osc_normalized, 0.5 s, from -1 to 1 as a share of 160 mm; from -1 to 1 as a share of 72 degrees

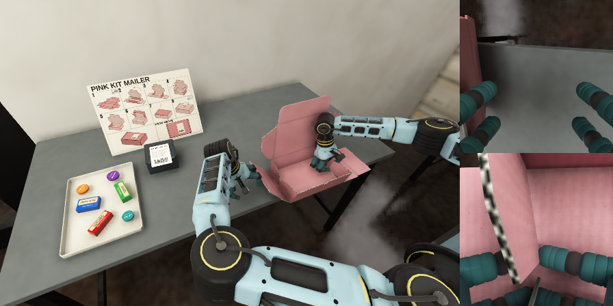R 512 -110 -4, -26 -17 -95, -5 98 -17, 0, tips 19 -6 108, 19 8 108, -19 4 104, -19 -10 105. L 512 269 77, 0 -41 -91, -1 91 -41, 69, tips 18 43 129, 19 -43 129, -19 -42 129, -19 43 129. Base. Camera 105 499 701, 65 -27 -70, -39 -92 0

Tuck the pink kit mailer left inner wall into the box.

[-0.003, 0.000, 0.014, -0.002, 0.022, 0.001, 1.00, 0.000, 0.000, 0.000, 0.000, 0.000, 0.000, 0.000, 0.000, 0.000, 0.000, 0.000, 0.000, 0.000, -0.137, 0.103, 0.038, 0.001, 0.000, -0.25, 0.000, 0.000, 0.000, 0.000, 0.000, 0.000, 0.000, 0.000, 0.000, 0.000, 0.000, 0.000, 0.000, 0.000, 0.000]
